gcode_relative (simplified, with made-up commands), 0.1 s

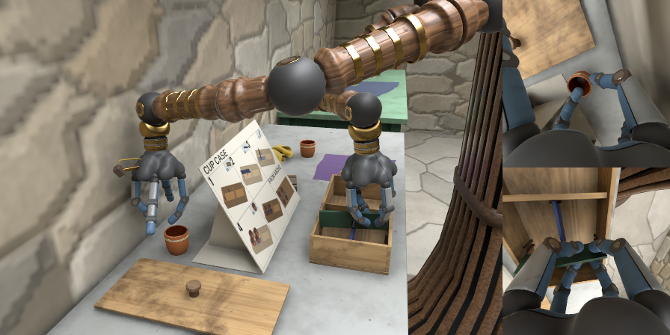R 282 241 95, -15 2 -99, -56 82 10, 21, tips 0 -20 178, 20 0 178, 0 20 179, -21 0 179. L 818 315 100, -5 20 -98, 98 21 -1, 26, tips 0 23 179, 146 0 158, 0 -23 179, -146 0 158. Base. Camera 420 1217 624, 16 -91 -38, -99 -16 -3

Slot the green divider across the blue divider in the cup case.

T1 G91 G1 X-0.3 Y-0.2 Z2.2 A0.0 B-0.2 C0.5 S20.8
T2 G91 G1 X0.0 Y0.0 Z0.0 A0.0 B0.0 C0.0 S26.3
